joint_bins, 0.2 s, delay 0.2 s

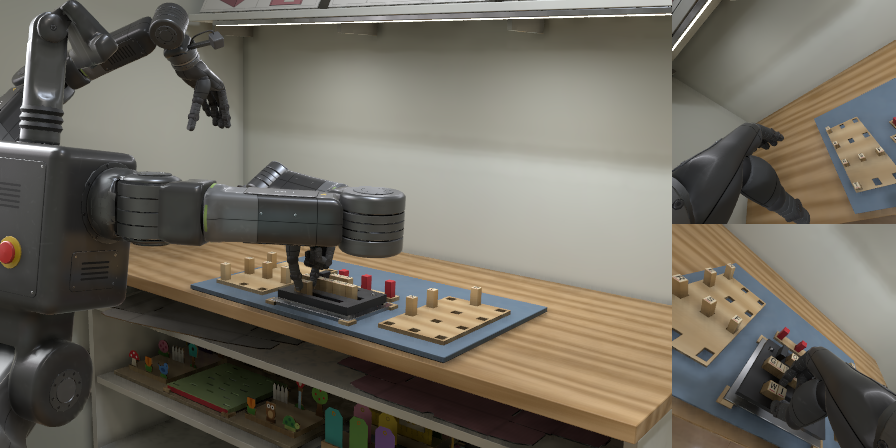R joints 96 70 -85 135 53 -85 80, 437 -272 63, 0 -1 -100, 97 -24 0, 12, tips 15 27 124, 16 64 126, 7 44 64, -10 42 57, -22 42 51. L joints 129 17 -77 85 82 -100 67, 514 17 345, 0 0 -100, -100 0 0, 96, tips 15 12 123, 21 -106 124, 4 -106 125, -13 -107 122, -28 -104 102. Torso joints 185. Base. Camera -835 -1013 466, 87 46 -19, 47 -88 2

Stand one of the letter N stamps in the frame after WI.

136 138 124 123 135 136 115 43 128 128 128 128 127 127 128 129 130 128 129 130 128 128 128 127 128 128 129 128 129 128 255 128 128 128 128 128 128 128 128 128 128 128 128 128 128 128 129 128 128 128
